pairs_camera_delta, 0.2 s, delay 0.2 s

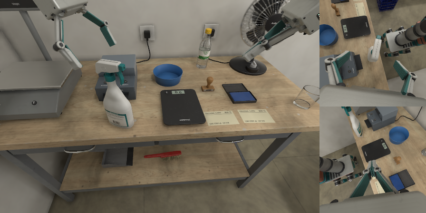R 271 -157 467, -61 51 61, 14 -68 72, 0. L -177 -147 444, 40 76 51, -36 65 -67, 144. Camera 478, 0 -72 -69

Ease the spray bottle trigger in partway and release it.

R: position x=+0 y=+0 z=+0 grip=+1 | L: position x=+19 y=+44 z=+21 grip=-77
